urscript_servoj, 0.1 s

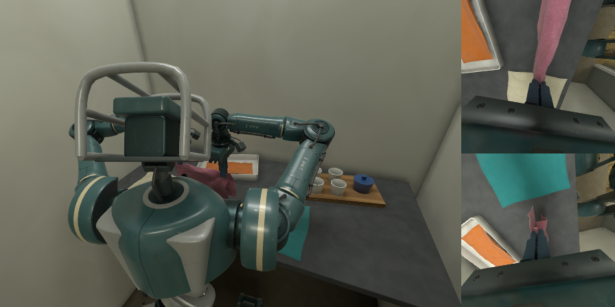R joints 114 26 -83 114 -63 96 15, 325 -51 178, 0 0 -100, -97 24 0, 2. L joints 119 41 -94 113 117 -95 -32, 372 137 176, -1 0 -100, -97 26 1, 2. Torso joints 253. Base. Camera -318 -241 635, 85 21 -49, 21 -98 -6
servoj([1.9812, 0.4575, -1.4525, 1.9951, -1.1058, 1.6826, 0.2555]) # right
rq_move(251) # right
servoj([2.0816, 0.7081, -1.6422, 1.9688, 2.0338, -1.6659, -0.5657]) # left
rq_move(250) # left
set_torso([0.253])
set_base([0.000, 0.000, 0.0000])

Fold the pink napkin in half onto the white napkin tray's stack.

servoj([1.9792, 0.4554, -1.4545, 1.9927, -1.1091, 1.6815, 0.2547]) # right
rq_move(255) # right
set_base([0.000, 0.000, 0.0002])
